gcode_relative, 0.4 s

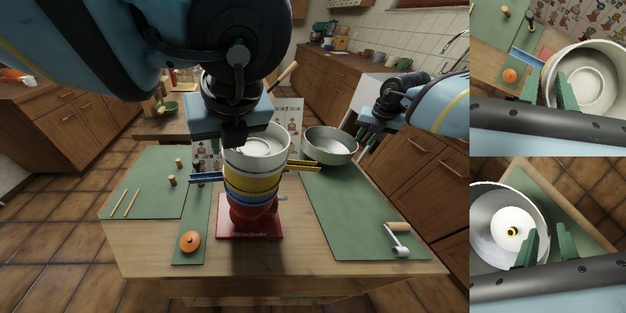R 682 -481 946, 21 -16 -96, -57 -83 1, 28. L 450 20 1099, 41 12 -91, 26 -96 -1, 24. Base. Head 0 42. Camera 208 0 1288, 74 0 -67, 0 -100 0

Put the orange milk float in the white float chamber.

T2 G91 G1 X0.1 Y0.0 Z8.9
